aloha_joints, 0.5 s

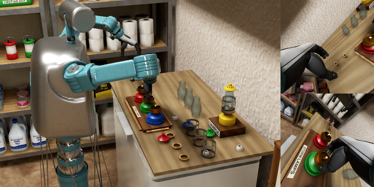R joints 117 32 -121 116 88 -28 13, 428 -32 113, 2 1 -100, 31 95 1, 51, tips 15 9 124, 21 78 125, 4 71 123. L joints 132 78 -110 138 74 -73 58, 414 281 220, 0 0 -100, -100 9 0, 68, tips 15 -5 125, 21 -88 126, 4 -88 125. Torso joints 295. Base. Camera -38 -1675 957, 22 87 -44, 97 -26 -2
[2.309, 1.359, -1.918, 2.410, 1.295, -1.274, 1.014, 0.71, 0.015, -0.005, 0.125, 0.021, -0.088, 0.126, 0.004, -0.088, 0.125, 2.050, 0.558, -2.113, 2.024, 1.530, -0.485, 0.221, 0.53, 0.015, 0.009, 0.124, 0.021, 0.078, 0.125, 0.004, 0.071, 0.123, 0.295, 0.000, 0.000, 0.000]

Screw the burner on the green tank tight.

[2.307, 1.354, -1.919, 2.405, 1.295, -1.271, 1.013, 0.70, 0.015, -0.006, 0.125, 0.021, -0.088, 0.126, 0.004, -0.088, 0.125, 1.910, 0.512, -1.983, 2.195, 0.850, -1.009, 1.414, 0.50, 0.015, 0.011, 0.124, 0.021, 0.079, 0.125, 0.004, 0.069, 0.125, 0.295, 0.000, 0.000, 0.000]
